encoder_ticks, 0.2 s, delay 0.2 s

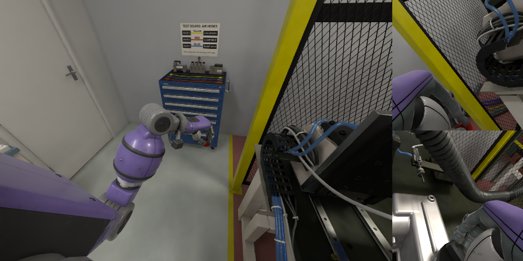R joints -37 67 80 47 81 -71 -40, 137 -805 1073, 0 -1 -100, 87 -49 0, 45, tips 16 16 124, 25 76 125, 6 77 125, -10 43 56. L joints 26 21 2 130 41 -88 -5, 442 165 1086, 26 -14 -95, -84 46 -30, 0, tips 16 -41 122, 23 -56 125, 6 -57 124, -10 -43 56. Torso joints 527. Base. Head 26 39. Camera 96 38 1434, 70 34 -63, 43 -90 0
1631,2816,2953,2578,2969,1246,1587,45,16,16,124,25,76,125,6,77,125,-10,43,56,2342,2291,2066,3528,2510,1048,1989,0,16,-41,122,23,-56,125,6,-57,124,-10,-43,56,527,0,0,2048,2340,2491

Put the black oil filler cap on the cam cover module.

1706,2728,2891,2845,2565,1232,2262,31,20,64,105,22,51,118,5,53,116,-10,43,56,2344,2290,2064,3528,2509,1047,1989,0,16,-49,119,22,-52,123,6,-53,122,-10,-42,56,527,0,0,2048,2341,2491
